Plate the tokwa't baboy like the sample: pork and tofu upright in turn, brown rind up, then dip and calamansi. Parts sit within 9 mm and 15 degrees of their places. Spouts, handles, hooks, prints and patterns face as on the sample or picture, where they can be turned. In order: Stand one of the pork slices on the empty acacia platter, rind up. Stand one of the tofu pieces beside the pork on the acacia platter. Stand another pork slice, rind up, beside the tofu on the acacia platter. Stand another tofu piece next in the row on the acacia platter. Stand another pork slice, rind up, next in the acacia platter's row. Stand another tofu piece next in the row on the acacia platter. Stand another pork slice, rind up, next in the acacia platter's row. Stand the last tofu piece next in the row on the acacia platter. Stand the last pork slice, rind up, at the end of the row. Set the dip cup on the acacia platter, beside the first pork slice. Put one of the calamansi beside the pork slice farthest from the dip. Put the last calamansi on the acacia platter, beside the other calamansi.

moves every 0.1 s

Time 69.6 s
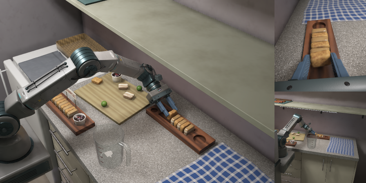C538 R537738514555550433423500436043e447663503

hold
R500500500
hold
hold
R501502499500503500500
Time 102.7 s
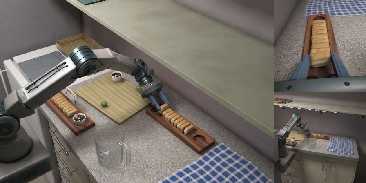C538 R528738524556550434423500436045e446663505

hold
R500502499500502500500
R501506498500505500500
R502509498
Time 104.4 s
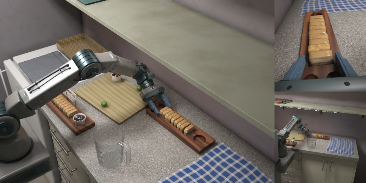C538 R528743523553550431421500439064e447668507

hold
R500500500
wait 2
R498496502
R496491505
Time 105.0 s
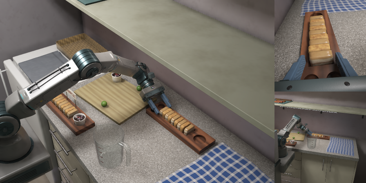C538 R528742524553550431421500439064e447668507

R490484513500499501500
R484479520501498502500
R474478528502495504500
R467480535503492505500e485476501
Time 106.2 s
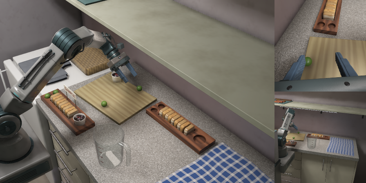C538 R487725566561567458446496416064e430648513

R461497541503489505500e487496511
R461499540503490504500e488498513
R462502541503490504500e489501515
R464505541504489504500e490504515
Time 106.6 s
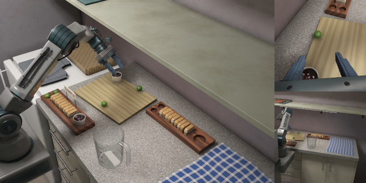C538 R471725583562573470460497408064e425647519

R471511537504489503500e493507513
R479515530503489503500e497507510
R490516518502491502500e502506506
R499514508502494502500
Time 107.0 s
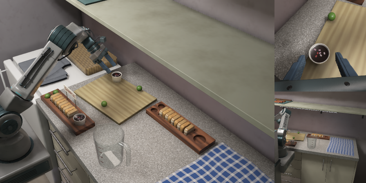C538 R463731594562576482473499404064e423650523

R502509501
R502503500
hold
hold
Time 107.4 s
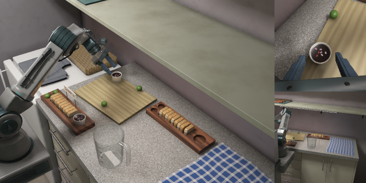C538 R464732594562577484474500403064e424651523

R505504498500500500503
R509510497
R513515497
R514517497
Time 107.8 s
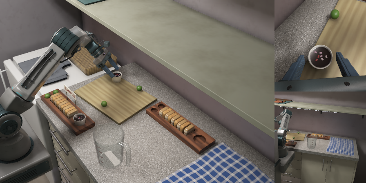C538 R468737593562577483474500403067e426653523

R512514497
R508509497
R504504498
hold
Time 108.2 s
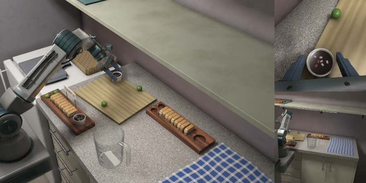C538 R471740592562577484474500403067e427655523

hold
R500500500
R500500500500500500497
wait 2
R500500500500500500497
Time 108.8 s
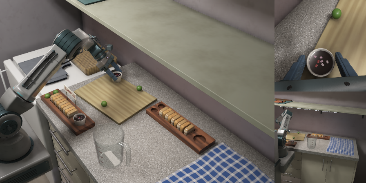C538 R471740592562577484474500403064e427655523

hold
R500500500500500500497
hold
R500499500500500500497
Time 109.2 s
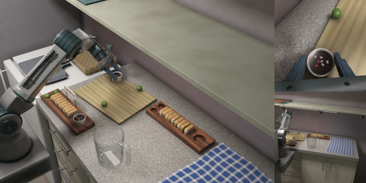C538 R471740592562577484474500403058e427655524

hold
R500500500500500500497
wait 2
R500498500
R500490500
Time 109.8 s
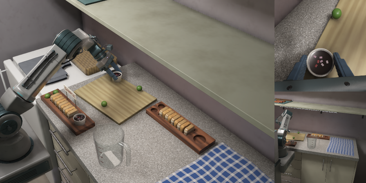C538 R471740592562577483474500403055e427655524

R500481499
R500475499
R500474499
R499483500
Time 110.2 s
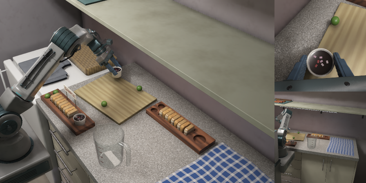C538 R471731592562577483474500403055e426651521

hold
hold
R500500500
R501499499
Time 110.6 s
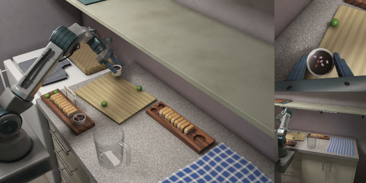C538 R471730592562577483474500403055e425650521

R503496497500499500500
R506493493500498500500
R513490484500497500500e506490481
R521489475500496500500e508486473
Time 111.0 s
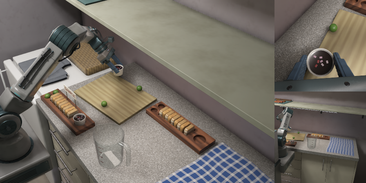C538 R474727588563577486478500403055e426648517

R530488465500495500500e508482465
R534488459500495500500e506481462
R536489456500495500500e505482461
R537490456500495500500e504484462
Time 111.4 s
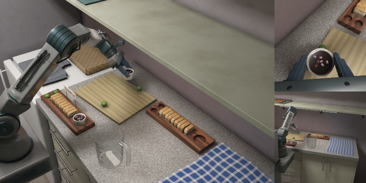C538 R489722571563577490485500401055e429640502

R537491456500494500500e503486463
R536492456499495500500e503489464
R536493456499495500500
R537494456500495500500
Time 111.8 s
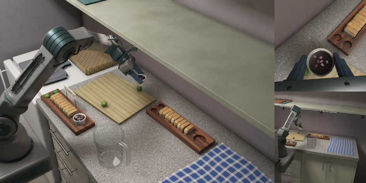C538 R504719553564577495493500400055e430635487

R537495456500495500500
R537495456500495500500
R536497456500495500500e506501468
R536498455500495500500
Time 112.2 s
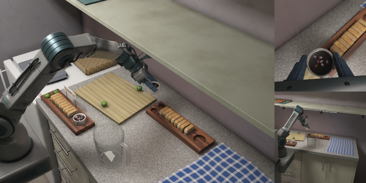C538 R520718535564577500500500400055e432634475

R537500455500495500500
R537500456500494500500
R536502457500494500500
R536504456500495500500e513516469
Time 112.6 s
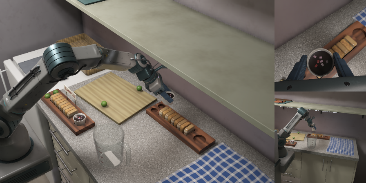C538 R535718517564577506508500400055e435637463

R536506456500495500500e515521469
R537508456500495500500e515524470
R536510457500495500500e516526471
R535513458499495500500e517530472
